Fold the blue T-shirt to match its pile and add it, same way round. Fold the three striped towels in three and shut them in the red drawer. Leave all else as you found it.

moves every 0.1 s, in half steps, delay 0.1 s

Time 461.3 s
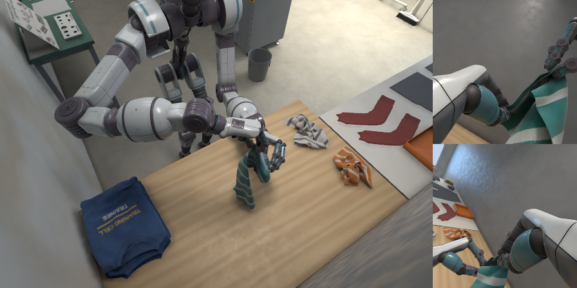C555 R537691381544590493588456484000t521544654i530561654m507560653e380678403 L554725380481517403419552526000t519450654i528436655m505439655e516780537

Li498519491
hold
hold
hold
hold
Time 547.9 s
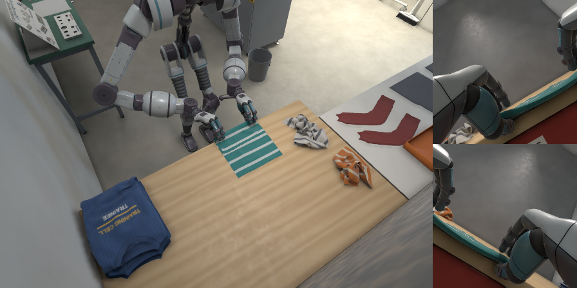C555 R506783459551555433533416457023t521527653i530570655m505570655e358745501 L549783485536555425476584550026t521472653i530426654m506427654e533778653

Ri500494500m500494500 Li500504500m500505500
Ri500494499m500494500 Li500505500m500505500
Rt500506500i500497499m500499499 Li500505500m500505500
Rt500511499i500495498m501499499 Li500505500m500505500
Rt500511499m501499499 Li500505500m500505500
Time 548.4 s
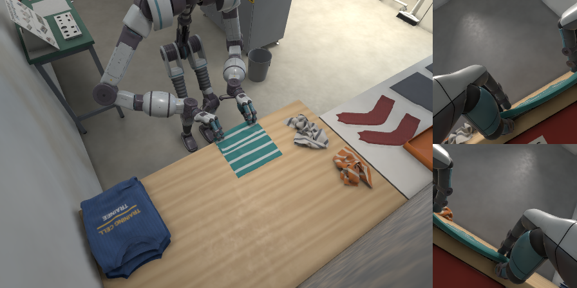C555 R506783459551555433533416457014t521528653i530561654m505562655e358745501 L549783485536555425476584550018t521472653i530433655m506435654e533778653

Ri500497499 Li500505499
Rt500509499m500498500 Lt501492500i500503499m500501500
Ri500498500 Lt501482497i500508497m500503498
Rt500509499m500498500 Lt502478496i500510496m501505497
Rt501510499m500498500 Lt501484497i500507498
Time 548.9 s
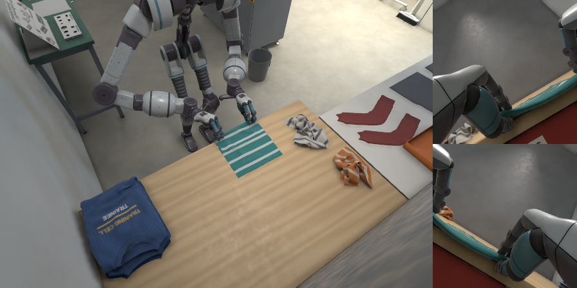C555 R506783459551555434534416457007t521532654i530558653m506561654e358745501 L549783485536555425476584550008t521468653i530440654m506440654e533778653

Lt501492499i500501500m500501500
Rt501510498 Lt500496499i499500500m499498501
Lt500495499
Lm500499501
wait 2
R503490494502500500500 L505492493502502500500
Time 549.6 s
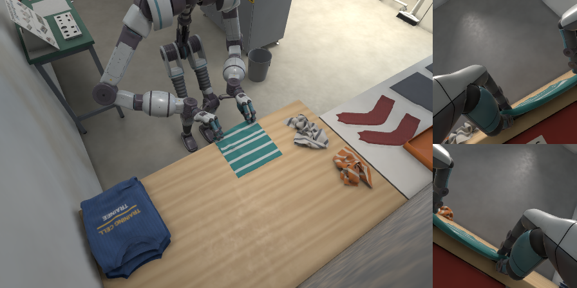C555 R506783459551555434534417456004t522534654i530558653m506559654e358744501 L548783486536555425476583550001t521464653i529443653m506442654e533778654

R503482492506500503500 L507482491506504501500
R503470490509500507500 L509470487511506505500
R505464487511500511500 L509466485515506507500t500494499
R505458489515498513500t500507499i499497499e495466468 L509460485519506508500t501494499i500502499
R505456489519498514500t500507498i499496498m500499499e499462462 L509458485521506508500t501494499i500503499
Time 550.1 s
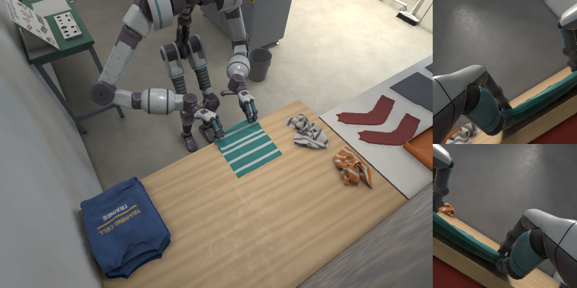C555 R506777457547563438539422450001t522538653i530559654m506559654e357741498 L550777483531563429475578558000t521461653i529442653m506442654e543777651

R506456483519500514500t500508498i499495498e504464461 L510456481523504508500t501493498i500504498m500501499
R512458479519500514500t501509498i500494498m500498499e510470461 L512460477523502510500t501492498i500505498
R516460474517500514500t501509498e518470458 L516460472523500510500t501491498i500506498
R517464470517500514500t501510498i500493497e522470456 L517464470523500508500t501491498m500501500
R519466466519500514500t501511497i499492497m500497498 L519466468523500508500t501490497i499507497
